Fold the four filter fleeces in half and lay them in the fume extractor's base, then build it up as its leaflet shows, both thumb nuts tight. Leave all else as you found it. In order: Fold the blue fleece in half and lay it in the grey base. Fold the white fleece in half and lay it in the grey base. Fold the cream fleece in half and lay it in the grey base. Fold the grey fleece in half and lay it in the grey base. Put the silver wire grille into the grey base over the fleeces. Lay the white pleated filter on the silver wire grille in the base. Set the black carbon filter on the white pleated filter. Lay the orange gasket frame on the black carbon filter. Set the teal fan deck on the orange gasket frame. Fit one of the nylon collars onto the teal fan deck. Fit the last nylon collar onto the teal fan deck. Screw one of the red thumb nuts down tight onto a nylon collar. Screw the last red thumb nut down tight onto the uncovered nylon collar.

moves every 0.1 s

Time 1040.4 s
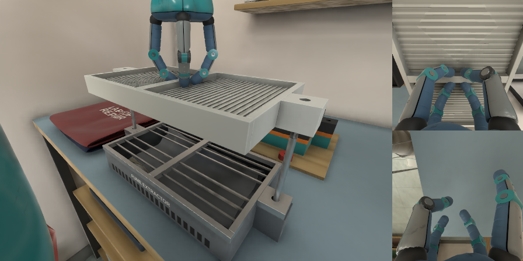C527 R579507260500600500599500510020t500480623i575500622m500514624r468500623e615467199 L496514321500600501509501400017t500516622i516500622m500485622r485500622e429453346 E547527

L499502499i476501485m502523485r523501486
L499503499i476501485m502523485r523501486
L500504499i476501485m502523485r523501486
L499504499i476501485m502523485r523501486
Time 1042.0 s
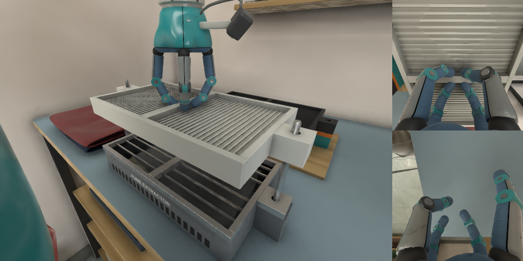C527 R579507260500600500599500510020t500480623i575500622m500514624r468500623e615467199 L496524321500600502509502400017t500516621i516500622m500485622r485500622e431458347 E547527

L499504499m502524484
L500504499i476501485m502524484
L500504500i476501485m502524484
L499504500i476501485m502524484
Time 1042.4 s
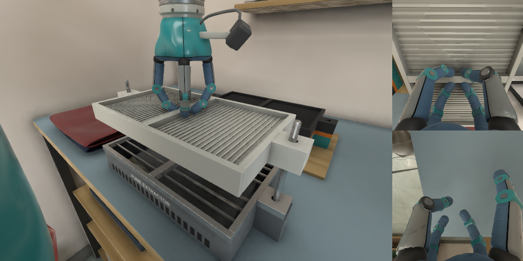C527 R579507260500600500599500510020t500480623i575500622m500514624r468500623e615467199 L496526321500600502509502400017t500516621i516500622m500485622r485500622e431459348 E547527

L499504499i476501485m502524484
L499504499i476501485m502524484
L500504499i476501485m502524484
L500504499i476501485m502524484
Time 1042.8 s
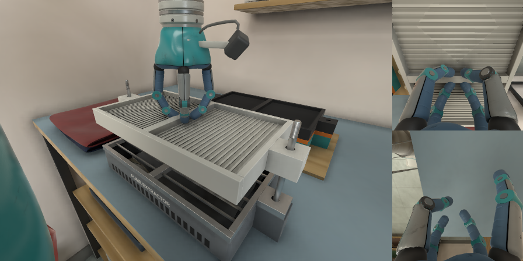C527 R579507260500600500599500510020t500480623i575500622m500514624r468500623e615467199 L496529321500600501509501400017t500516621i516500622m500485622r485500622e431460348 E547527

L499503500i476501485m502524484
L499503500i476501485m502524484
L499504499i476501485m502524484
L500504499i476501485m502524484
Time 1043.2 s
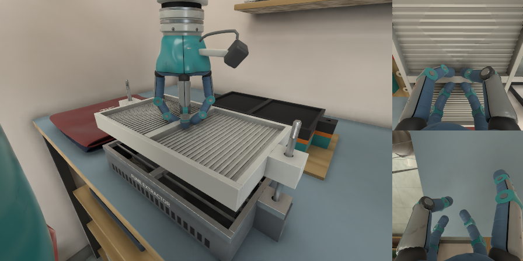C527 R579507260500600500599500510020t500480623i575500622m500514624r468500623e616467199 L496531321500600501509501400017t500516621i516500622m500485622r485500622e432462348 E547527

L500504500i476501485m503524484
L499504500i476501485m503524484
L499504499i476501485m503524484
L499504499i476501485m503524484
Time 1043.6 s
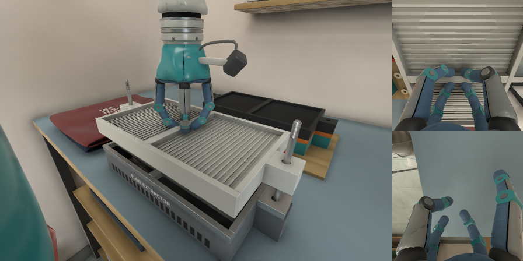C527 R579507260500600500599500510020t500480623i575500622m500514624r468500623e615467199 L496534321500600501509502400017t500516621i516500622m500485622r485500622e432463348 E547527

L500504499i476501485m503524484
L500504499i476501485m503524484
L499503499i476501485m503524484e502499500
L499503500i476501485m503524484
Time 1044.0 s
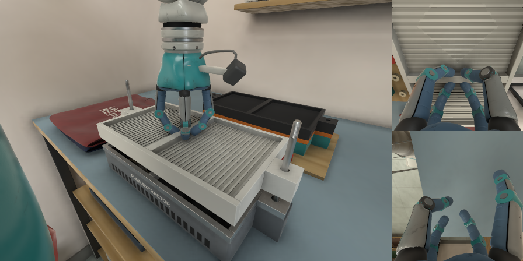C527 R579507260500600500599500510020t500480623i575500622m500514624r468500623e615467199 L496536321500600501509501400017t500516621i516500622m500485622r485500622e433464349 E547527

L500503500i476501485m503524484
L500504499i476501485m503524484
L499504499i476501485m503524484
L499504499i476501485m503524484
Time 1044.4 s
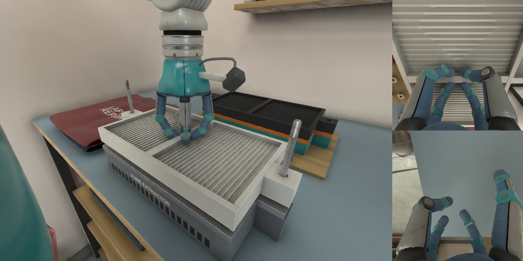C527 R579507260500600500599500510020t500480623i575500622m500514624r468500623e615467199 L496539321500600501509501400017t500516621i516500622m500485622r485500622e433465349 E547527

L499504500i476501485m503524484
L499504500i476501485m503524484
L499504499i476501485m503524484
L500504499i476501485m503524484
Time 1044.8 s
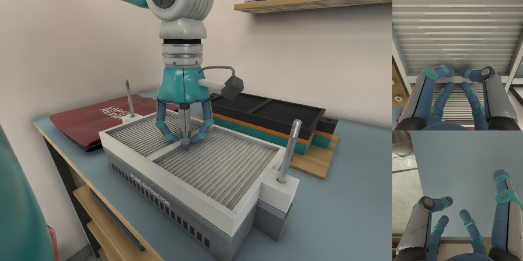C527 R579507260500600500599500510020t500480623i575500622m500514624r468500623e615467199 L496541321500600501509502400017t500516621i516500622m500485622r485500622e434466349 E547527

L499498499i476501485m503524484r523501487
L499498500t501486492m503524484r523501487
Lt501486492i476501485m503524484r523501487
Lt501486492i476501485m503524484
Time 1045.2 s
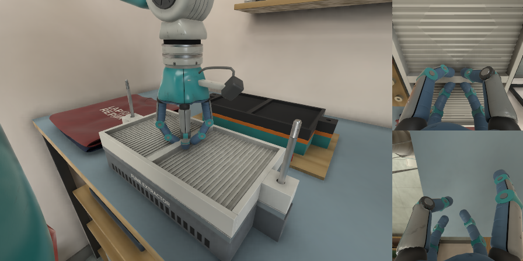C527 R579507260500600500599500510020t500480623i575500622m500514624r468500623e615467199 L496541321500600501509501400017t500516622i516500622m500485622r485500622e434466349 E547527

Lt501486492i476501485m503524484
Lt501486492i476501485m503524484
L500499499t501487493i478501487m502522486r521501488
Lt500494497i489500495m501511494r510500495
Lt500501500i501500500m500499500r499500500
Lt500502500i502500500m500498500r498500500
Lt500503500i503500500m500497500r497500500
L499499500t500503500i504500500m500497500r497500500
Lt500510500i510500500m500489500r488500500
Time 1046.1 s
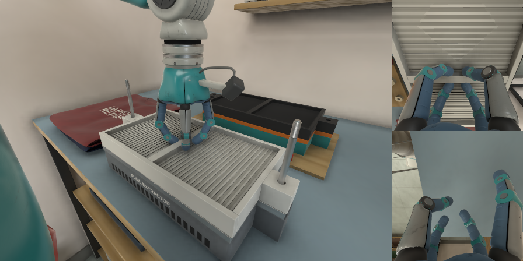C527 R579507260500600500599500510020t500480623i575500622m500514624r468500623e615467199 L496541321500600501509502400024t500519622i519500622m500482622r482500623e434466349 E547527

Lt500512501i511500500m500489500r487500500
Lt500507501m500492500r490500500
Li504500501r496500501
Lt500501501m500499501
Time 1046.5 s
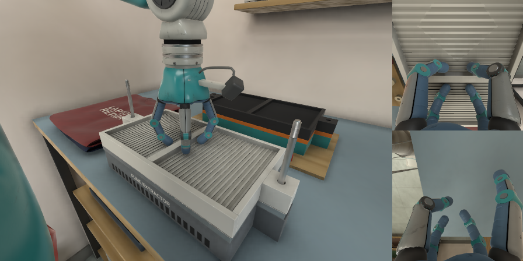C527 R579507260500600500599500510020t500480623i575500622m500514624r468500623e615467199 L496541321500600501509501400043t500529623i528500623m500472623r471500623e434466349 E547527

Lt500498499i495500499m500504499r505500499
Lt500494498i490500497m500510497r511500497
Lt500499500i501500500m500499500r499500500
L500498499i503500501r497500501
L500496499
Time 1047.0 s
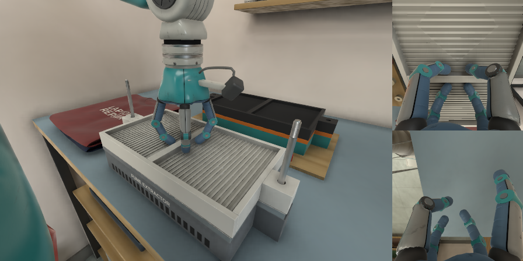C527 R579507260500600500599500510020t500480623i575500622m500514624r468500623e615467199 L496541321500600501509501400038t500526623i526500622m500475622r475500622e434466349 E547527

L500493499t500502501
L500490501
L501488502
L501490501
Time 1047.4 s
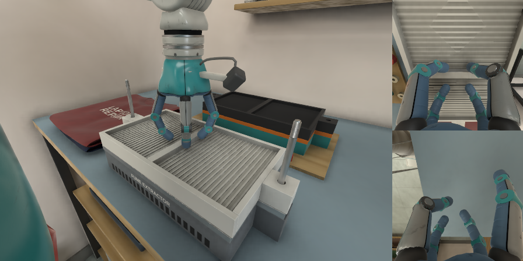C527 R579507260500600500599500510020t500480623i575500622m500514624r468500623e615467199 L497538322500600502509502400043t500528623i528500623m500472623r472500623e433464349 E547527

L500494500
hold
hold
L506496507
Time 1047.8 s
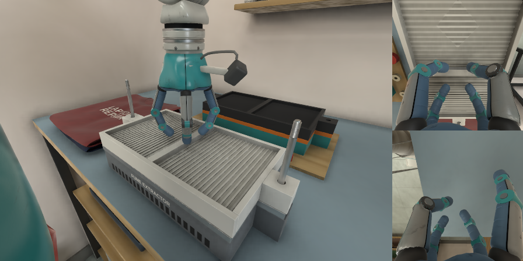C527 R579507260500600500599500510020t500480623i575500622m500514624r468500623e615467199 L497536322500600501509502400043t500528623i528500623m500472623r472500623e433464349 E547527

L514493514
L519493519499501500500
L522494523
L524495525
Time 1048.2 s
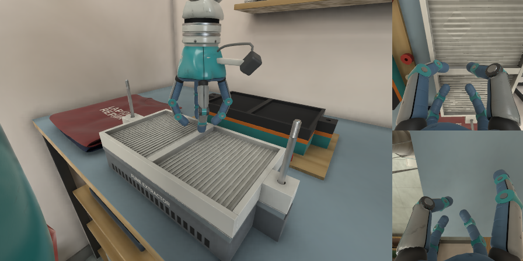C527 R579507260500600500599500510020t500480623i575500622m500514624r468500623e615467199 L504534330499600500508500400043t500528623i528500623m500472623r472500623e437464350 E547527

L525496526500500499500
L526497528
L527499529e521503502
L528500529500501500500e525503501
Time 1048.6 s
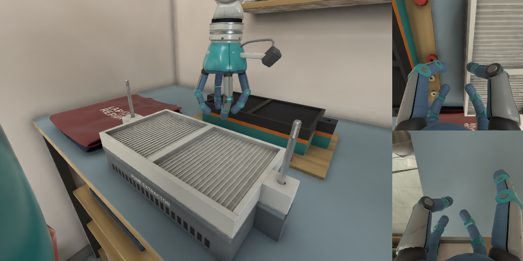C527 R579507260500600500599500510020t500480623i575500622m500514624r468500623e616467199 L515533340500600500508500400043t500528623i528500623m500472623r472500623e446466350 E547527

L529500530
L529501530
L529499530
L528500530
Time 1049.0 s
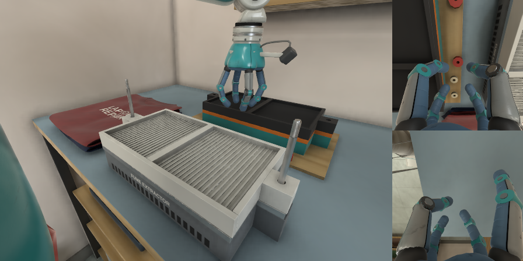C527 R579507260500600500599500510020t500480623i575500622m500514624r468500623e615467199 L529534355500600499507499400043t500528623i528500623m500472623r472500623e458469350 E547527

L528500530
L526501528501500499500
L524502527
L522503525
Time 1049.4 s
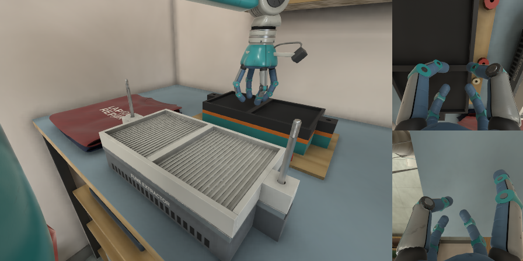C527 R579507260500600500599500510020t500480623i575500622m500514624r468500623e615467199 L541535367500600499507499400043t500528623i528500623m500472623r472500623e472472347 E547527

L520504523
L517506520
L512507515
L506507508
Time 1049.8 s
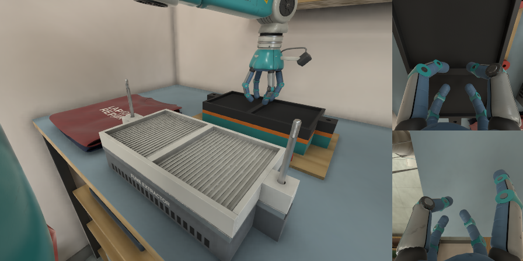C527 R579507260500600500599500510020t500480623i575500622m500514624r468500623e615467199 L548538376500600499507499400043t500528623i528500623m500472623r472500623e485476342 E547527

L502506503
hold
L499500500
hold
hold
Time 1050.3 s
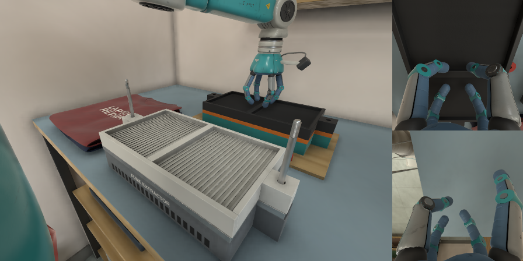C527 R579507260500600500599500510020t500480623i575500622m500514624r468500623e615467199 L549540377500600500507500400043t500528623i528500623m500472623r472500623e487478341 E547527

hold
L500501499
L500502499
L500503499
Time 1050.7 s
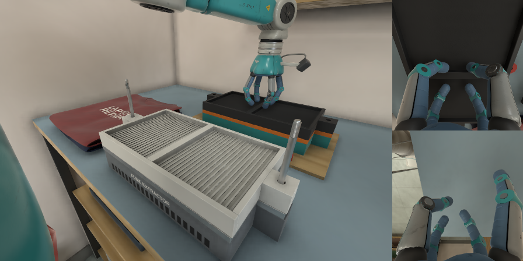C527 R579507260500600500599500510020t500480623i575500622m500514624r468500623e615467199 L549541377501600500507500400043t500528623i528500623m500472623r472500623e487478340 E547527

L500503499
L499503499
L499502499
L499502499
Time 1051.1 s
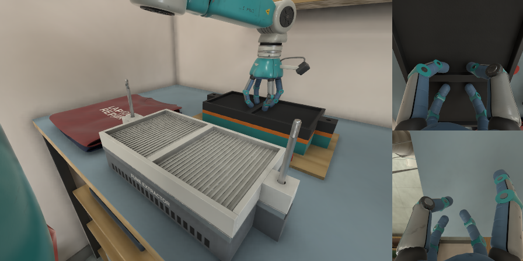C527 R579507260500600500599500510020t500480623i575500622m500514624r468500623e615467199 L549543377501600500507500400043t500528623i528500623m500472623r472500623e487479340 E547527

hold
hold
Lt500494499i496500500m500504500r505500500
hold
Lt500494500i495500500m500504500
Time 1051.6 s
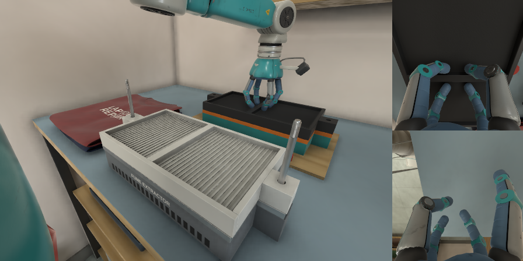C527 R579507260500600500599500510020t500480623i575500622m500514624r468500623e615467199 L549543377500600500507500400037t500524623i526500623m500474623r475500623e487479340 E547527

L500500499t500496500i495500500m500504500r505500500
Lt500496500i495500500m500504500r504500500
Lt500495500i495500500m500504500r504500500
Li495500500m500504500r504500500
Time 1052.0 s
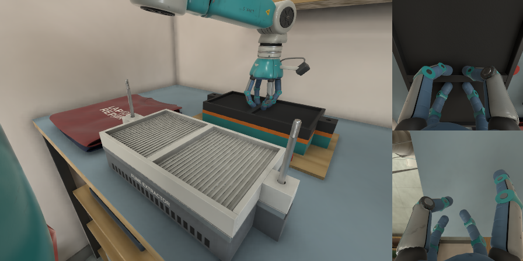C527 R579507260500600500599500510020t500480623i575500622m500514624r468500623e615467199 L549543377500600500507500400028t500519623i520500623m500478623r479500623e487479340 E547527

Lt500496500i495500500m500504500r504500500
Lt500501500i495500500m500504500r504500500
Li497500500m500504500r502500500
Li501500500m500505500r499500500
Lt500495498i493500497m500505497r506500497
Lt500487494i484500491m500515492r516500492
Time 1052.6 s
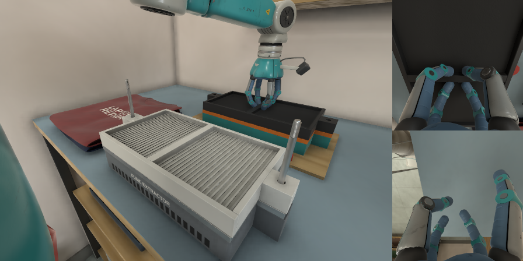C527 R579507260500600500599500510020t500480623i575500622m500514624r468500623e615467199 L549543377501600500507500400022t500519623i517500623m500483623r482500623e487479340 E547527

Lt500482491i475500485m500522486r524500486
Lt500483491i475500485m500523486r524500486
hold
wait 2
L500497500
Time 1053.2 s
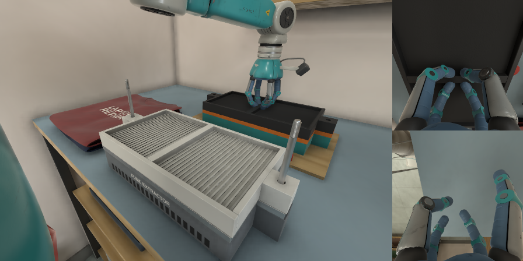C527 R579507260500600500599500510020t500480623i575500622m500514624r468500623e615467199 L549543377500600500507500400017t500515622i515500622m500484622r484500622e487479340 E547527

L500495500
L500492499
L499489499
L499487499
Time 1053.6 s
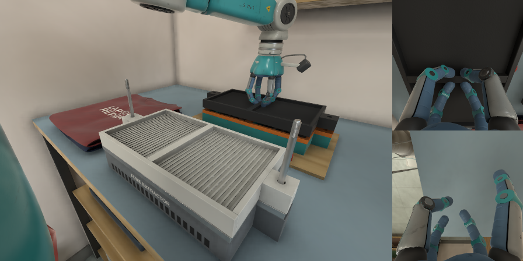C527 R579507260500600500599500510020t500480623i575500622m500514624r468500623e615467199 L549541377500600500507500400017t500515622i515500622m500484622r484500622e487478340 E547527

L499485500
L500484500
L500484499
L499484499
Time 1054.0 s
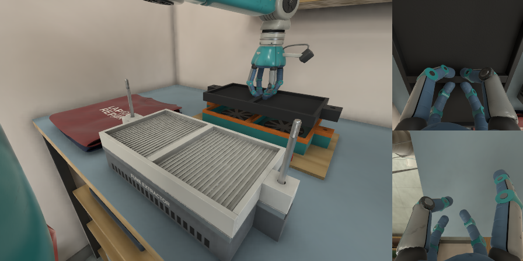C527 R579507260500600500599500510020t500480623i575500622m500514624r468500623e615467199 L549535377500600500507500400017t500515622i515500622m500484622r484500622e486475341 E547527

L499486499i476499486r523499486
L499491499i476499486r523499486
Li476498486r523498486
Li476498486r523498486
Li476498486r523498486
L499496499i476498486r523498486
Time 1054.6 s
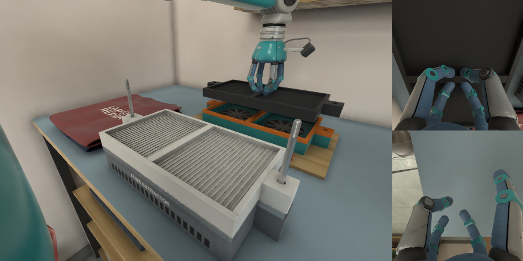C527 R579507260500600500599500510020t500480623i575500622m500514624r468500623e615467199 L549533377501600500507500400017t500515622i515500622m500484622r484500622e486474341 E547527

L499492498i476498485r523498486
L498487497i476498485r523498486
L496481496i476498485r523498486
L495477494i476498485r523498486
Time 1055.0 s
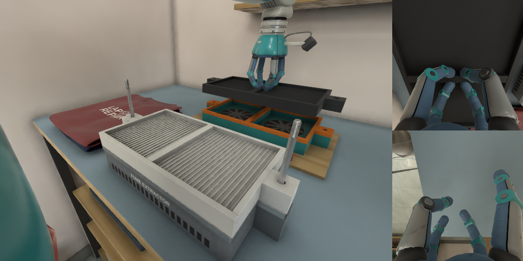C527 R579507260500600500599500510020t500480623i575500622m500514624r468500623e615467199 L548528376500600500507500400017t500515622i515500622m500484622r484500622e484471342 E547527

L494475493i476498485r523498486
L493476491i476498485m500522487r523498486
L489478488i476497485r523497486
L485481485i476497485r523497486
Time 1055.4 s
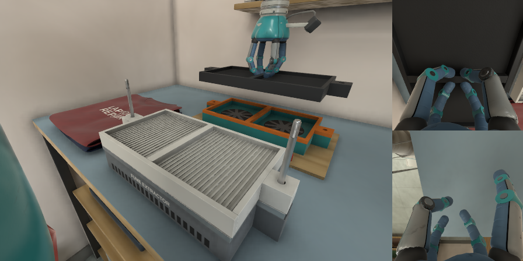C527 R579507260500600500599500510020t500480623i575500622m500514624r468500623e615467199 L546520373501600500507500400017t500515622i515500622m500484622r484500622e478466345 E547527

L483482483i476497485r523497486
L482483482i476497485r523497486
L482484482i476497485r523497486
L481484482i476497485r523497486
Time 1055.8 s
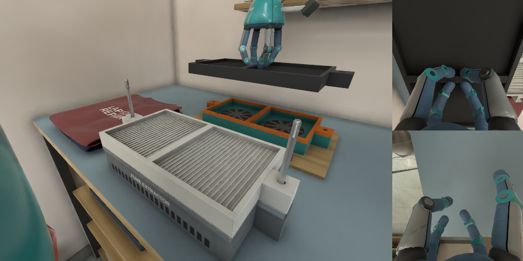C527 R579507260500600500599500510020t500480623i575500622m500514624r468500623e615467199 L538513365501600500507500400017t500515622i515500622m500484622r484500622e467462348 E547527

L481485481i476497485r523497486
L481487480i476497485r523497486e478490502
L480490479i476497485r523497486e477489501
L479493479i476497485r523497486
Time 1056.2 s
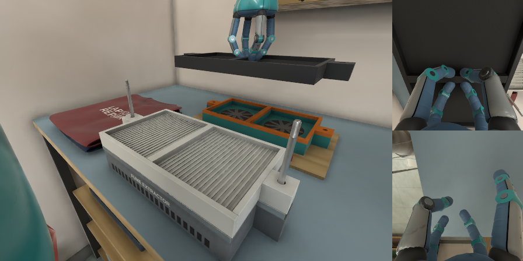C527 R579507260500600500599500510020t500480623i575500622m500514624r468500623e615467199 L530508357501600500507500400017t500515622i515500622m500484622r484500622e457457349 E547527

L478495478i476496485r523496486
L478497477i476496485r523496485
L478497476499499500500i476496485r523496485
L478497477i476496485r523496486
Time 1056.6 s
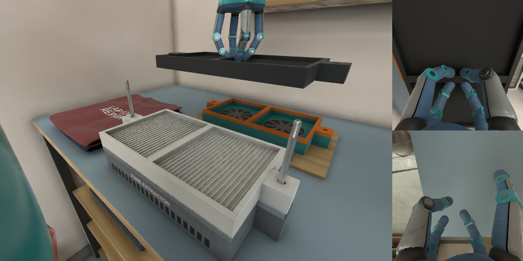C527 R579507260500600500599500510020t500480623i575500622m500514624r468500623e615467199 L520508347501600500507500400017t500515622i515500622m500484622r484500622e448456349 E547527

L478497477i476496485r523496486
L478497477500500500500i476496485r523496486
L478497477i476496485r523496486
L478497477i476496485r523496486
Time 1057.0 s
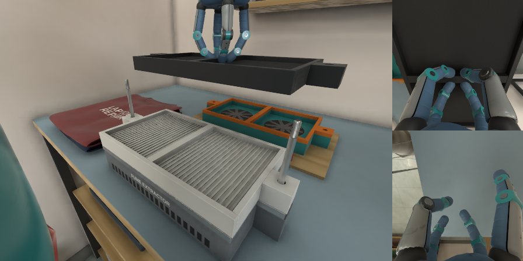C527 R579507260500600500599500510020t500480623i575500622m500514624r468500623e615467199 L511507338501600500508500400017t500515622i515500622m500484622r484500622e439454348 E547527

L480498478i476496485r523496486
L482498480i476496485r523496486
L483499482i476496485r523496486
L484499483i476496485r523496486
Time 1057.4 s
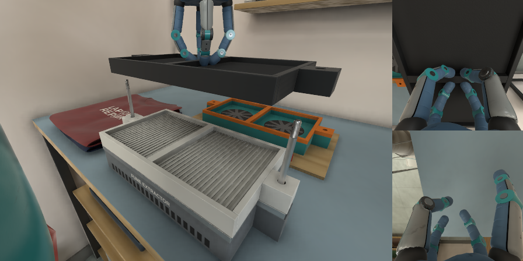C527 R579507260500600500599500510020t500480623i575500622m500514624r468500623e615467199 L504508330501600500508500400017t500515622i515500622m500484622r484500622e432453347 E547527

L485500483i476496485r523496486
L486500484i476496485r523496486e491495496
L489502486t500485492i476496485r523496486
L492503490i476496485r523496486
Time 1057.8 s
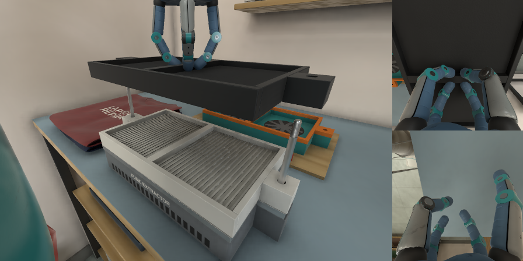C527 R579507260500600500599500510020t500480623i575500622m500514624r468500623e615467199 L497509323501600500508500400017t500515622i515500622m500484622r484500622e429451345 E547527

L494503494i476496485r523496486
L497501497i476496485r523495486
L499500498i476495485r523495486
Li476495485r523495486
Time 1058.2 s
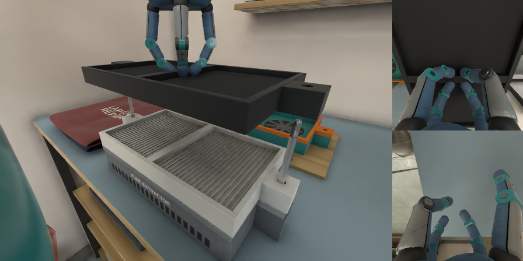C527 R579507260500600500599500510020t500480623i575500622m500514624r468500623e615467199 L496510321501600500508500400017t500515622i515500622m500484622r484500622e428452345 E547527

Li476495485r523495486
Li476495485r523495486
Li476495485r523495486
L500499499i476495485r523495486
L500502499i476495484m500523486r523495485
L500503499i476495484r523495485
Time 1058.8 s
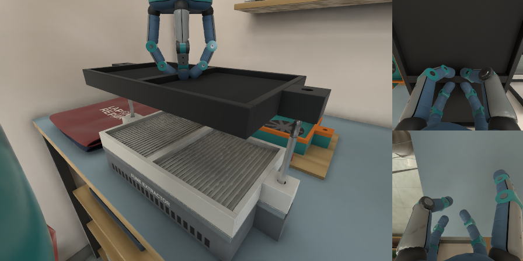C527 R579507260500600500599500510020t500480623i575500622m500514624r468500623e615467199 L496511321501600500508500400017t500515622i515500622m500484622r484500622e428452345 E547527

L499503499i476495485r523495486
L499503499i476495484m500522487r523495485
L499502500i476495484r523495485
L499502500i476495484r523495485
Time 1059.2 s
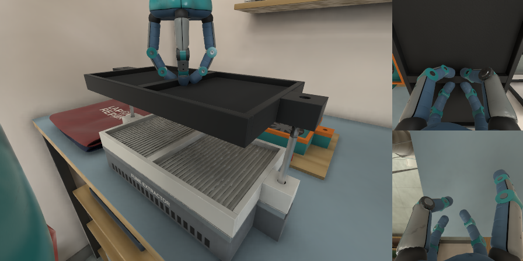C527 R579507260500600500599500510020t500480623i575500622m500514624r468500623e615467199 L496514321501600500508500400017t500515622i515500622m500484622r484500622e428453346 E547527

L499502499t500486492i476495485r523495486
L500502499i476495484r523495485
L500503499i476495484r523495485
L499503499i476495484r523495485
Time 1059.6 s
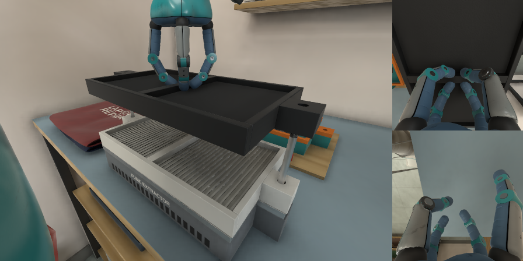C527 R579507260500600500599500510020t500480623i575500622m500514624r468500623e615467199 L496516321501600500508500400017t500515622i515500622m500484622r484500622e429454346 E547527

L499503499i476495484r523495485
L499504499i476495484r523495485
L499504499i476495484r523495485
L499503500i476495484r523494485
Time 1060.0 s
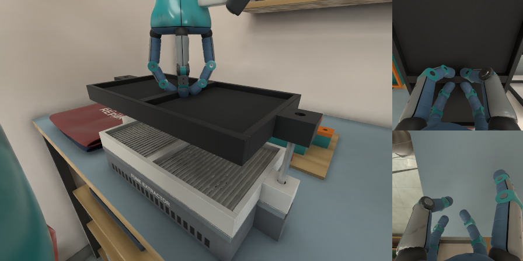C527 R579507260500600500599500510020t500480623i575500622m500514624r468500623e615467199 L496518321501600500508500400017t500515622i515500622m500484622r484500622e429455346 E547527

L500503500i476494484r523494485
L500504499i476494484r523494485
L499504499i476494484r523494485
L499503499i476494484r523494485
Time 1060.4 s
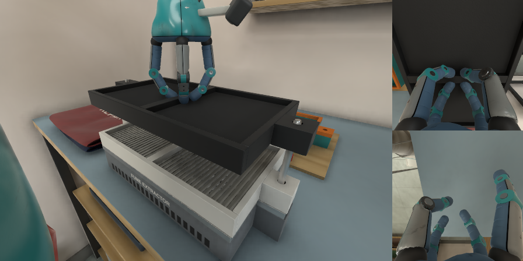C527 R579507260500600500599500510020t500480623i575500622m500514624r468500623e615467199 L496520321501600500508500400017t500515622i515500622m500484622r484500622e429456346 E547527

L500503499i476494484r523494485
L500504499i476494484r523494485
L499504499i476494484r523494485
L499503499i476494484r523494485
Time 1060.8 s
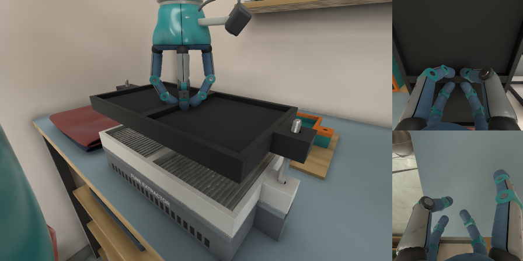C527 R579507260500600500599500510020t500480623i575500622m500514624r468500623e615467199 L496523321501600500508500400017t500515622i515500622m500484622r484500622e429457347 E547527

L499503499i476494484r523494485
L500504500i476494484r523494485
L500504500i476494484r523494485
L499503499i476494484r523494485
